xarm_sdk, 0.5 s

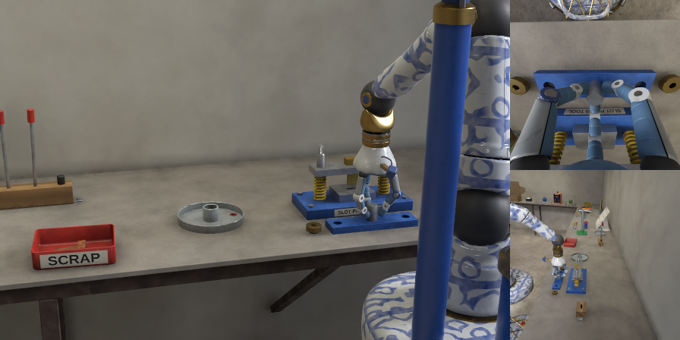R 412 44 41, 0 0 -100, 52 85 0, 23, tips 0 -20 147, 18 10 147, -16 9 147. Base. Camera -1044 708 657, 92 -25 -32, -26 -97 0
arm.set_servo_cartesian([412.5, 44.3, 40.5, 179.9, 0.0, 148.5])
arm.set_gripper_position(140)
arm.move_thumb(0.0, -19.6, 146.9)
arm.move_index(17.8, 10.2, 146.6)
arm.move_middle(-16.4, 9.5, 147.0)
base.move(0.0, 0.0, 0.0)

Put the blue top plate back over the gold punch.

arm.set_servo_cartesian([412.4, 44.4, 40.3, 179.9, 0.0, 148.5])
arm.set_gripper_position(22)
arm.move_thumb(0.0, 7.6, 132.2)
arm.move_index(-14.0, -8.2, 124.2)
arm.move_middle(16.2, -9.1, 123.0)
base.move(-0.2, 0.0, 0.0)
